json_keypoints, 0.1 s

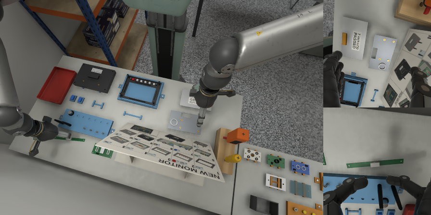R 640 -311 67, 0 -3 -100, 16 -99 3, 31, tips 0 -25 129, 23 102 129, 0 23 131, -23 102 129. L 384 260 186, -1 1 -100, 98 19 -1, 126, tips 0 76 145, 23 -74 147, 0 -74 147, -23 -74 147. Base. Camera 642 184 789, -33 -11 -94, -26 97 -2
{"right": {"points": [640.8, -307.4, 187.0, 636.1, -285.4, 66.4, 644.5, -335.7, 67.7], "thumb": [0.0, -25.2, 128.8], "index": [23.0, 102.4, 129.4], "middle": [0.0, 23.4, 130.7], "ring": [-23.0, 102.4, 129.1]}, "left": {"points": [384.8, 259.0, 306.3, 455.3, 273.7, 185.7, 311.8, 246.2, 186.9], "thumb": [0.0, 75.7, 144.9], "index": [23.0, -74.1, 146.5], "middle": [0.0, -74.1, 146.5], "ring": [-23.0, -74.1, 146.5]}, "base": [0.0, 0.0, 0.000]}

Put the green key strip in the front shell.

{"right": {"points": [639.4, -307.2, 153.0, 635.6, -285.2, 32.3, 643.9, -335.8, 33.8], "thumb": [0.0, -24.9, 129.6], "index": [23.0, 102.3, 129.4], "middle": [0.0, 23.1, 130.8], "ring": [-23.0, 102.9, 129.6]}, "left": {"points": [384.6, 258.9, 306.3, 455.2, 273.6, 185.7, 311.7, 246.1, 186.9]}}
